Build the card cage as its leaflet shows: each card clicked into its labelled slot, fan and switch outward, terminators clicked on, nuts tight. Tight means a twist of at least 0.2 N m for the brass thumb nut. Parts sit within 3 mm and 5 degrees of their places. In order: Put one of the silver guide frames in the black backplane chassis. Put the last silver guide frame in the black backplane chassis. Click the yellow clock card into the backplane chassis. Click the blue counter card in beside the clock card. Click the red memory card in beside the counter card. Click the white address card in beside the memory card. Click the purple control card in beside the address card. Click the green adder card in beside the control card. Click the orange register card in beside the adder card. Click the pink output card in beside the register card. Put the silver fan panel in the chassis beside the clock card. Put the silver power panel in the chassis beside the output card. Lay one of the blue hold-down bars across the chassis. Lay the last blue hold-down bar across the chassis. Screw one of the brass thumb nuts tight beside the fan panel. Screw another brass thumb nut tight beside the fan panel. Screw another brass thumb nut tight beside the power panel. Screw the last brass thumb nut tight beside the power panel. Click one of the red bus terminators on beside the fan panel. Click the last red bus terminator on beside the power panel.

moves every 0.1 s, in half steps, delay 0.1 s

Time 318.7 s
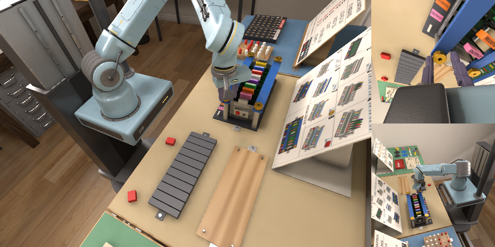C550 R518616370500600500597500525031e489539443

R496490499e502508509
R494478501e500508510
R496470499e494496507
R500472500
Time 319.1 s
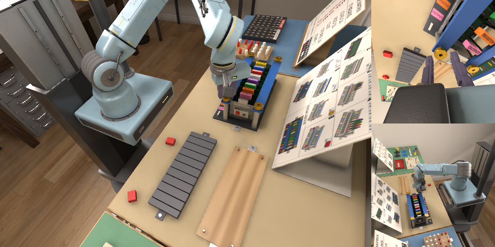C550 R517613370500600500597500525031e489540444

R500480500
R500488500
hold
hold
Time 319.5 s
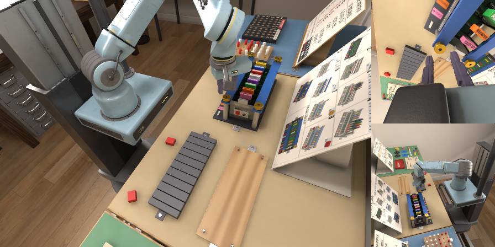C550 R517609370500600500597500525031e487538444

hold
B500498500
B500489500
B500476500
B500463500
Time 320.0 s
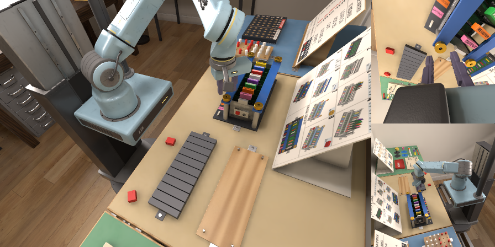C550 R517609369500600500597500525031e486538443

B499453500
B499445500
B500441500
B500440500
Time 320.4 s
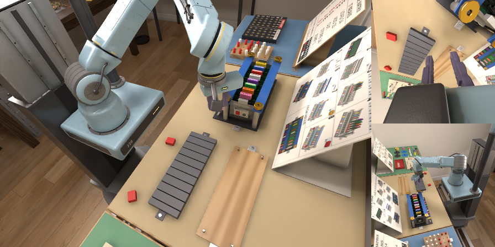C550 R506609348500600500597500525031e474538420

B499441500
B499445500
B500453500
B500461500
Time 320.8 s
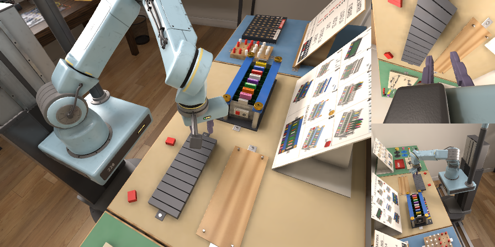C550 R494609326500600500597500525031e463538398

B500472500
B500485500
hold
hold
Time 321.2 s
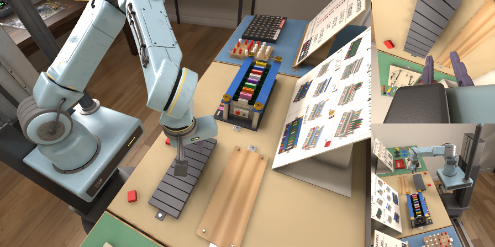C550 R489609316500600500597500525031e459538391

hold
hold
hold
R499504506502488500505
